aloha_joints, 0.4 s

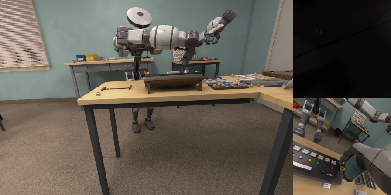R joints 130 6 -100 67 -44 84 85, 717 178 822, -3 4 -100, -86 50 5, 21, tips 21 37 153, 34 79 155, 9 79 155. L joints 129 86 -72 93 131 -114 -86, 522 570 1018, -1 1 -100, 33 94 0, 4, tips 25 -41 134, 26 -75 135, 9 -54 93. Torso joints 266. Base. Camera 1579 -406 969, -91 28 -31, 31 95 -5
[2.256, 1.507, -1.260, 1.627, 2.288, -1.983, -1.509, 0.03, 0.025, -0.041, 0.134, 0.026, -0.075, 0.135, 0.009, -0.054, 0.093, 2.266, 0.111, -1.739, 1.162, -0.762, 1.460, 1.475, 0.18, 0.021, 0.037, 0.153, 0.034, 0.079, 0.155, 0.009, 0.079, 0.155, 0.266, 0.000, 0.000, 0.000]

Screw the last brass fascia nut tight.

[2.257, 1.509, -1.260, 1.629, 2.289, -1.982, -1.508, 0.03, 0.025, -0.040, 0.134, 0.026, -0.075, 0.135, 0.009, -0.055, 0.092, 2.264, -0.126, -1.753, 0.933, -0.976, 1.978, 0.739, 0.18, 0.021, 0.037, 0.153, 0.034, 0.079, 0.155, 0.009, 0.079, 0.155, 0.266, 0.000, 0.000, 0.000]
